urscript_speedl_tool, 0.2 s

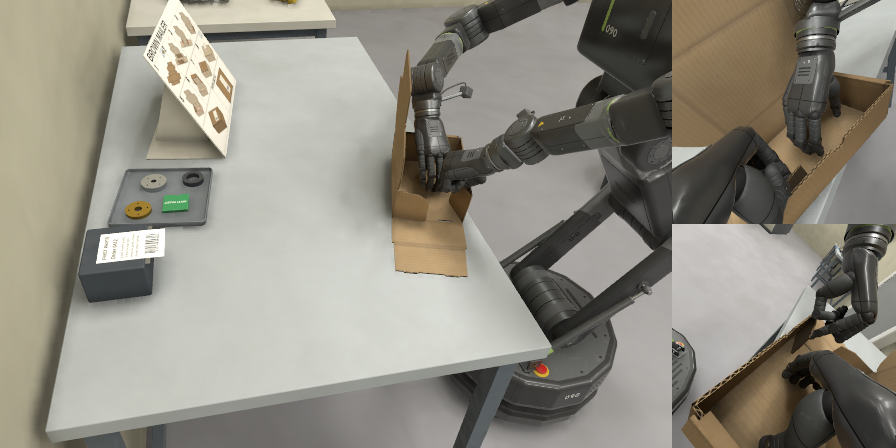R 263 734 1048, -1 100 -1, 21 0 -98, 75, tips 16 3 125, 21 93 125, 5 93 125, -13 94 121, -28 95 107. L 292 690 934, 3 98 18, 92 5 -39, 0, tips 21 -45 80, 17 -48 125, 6 -44 74, -10 -40 66, -22 -38 59. Base. Camera 1551, 3 65 76, 100 -4 0

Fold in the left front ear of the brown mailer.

speedl(in_tool([0.000, 0.000, 0.000, 0.00, 0.00, 0.00]), a=5) # right
rq_move(49) # right
set_thumb([0.000, 0.000, 0.000]) # right
set_index([0.000, 0.000, 0.000]) # right
set_middle([0.000, 0.000, 0.000]) # right
set_ring([0.000, 0.000, 0.000]) # right
set_little([0.000, 0.000, 0.000]) # right
speedl(in_tool([-0.084, -0.073, -0.123, 0.23, 0.07, 0.01]), a=5) # left
rq_move(255) # left
set_thumb([0.000, 0.000, 0.000]) # left
set_index([0.000, 0.000, 0.000]) # left
set_middle([0.000, 0.000, 0.000]) # left
set_ring([0.000, 0.000, 0.000]) # left
set_little([0.000, 0.000, 0.000]) # left
set_base([0.000, 0.000, 0.00])
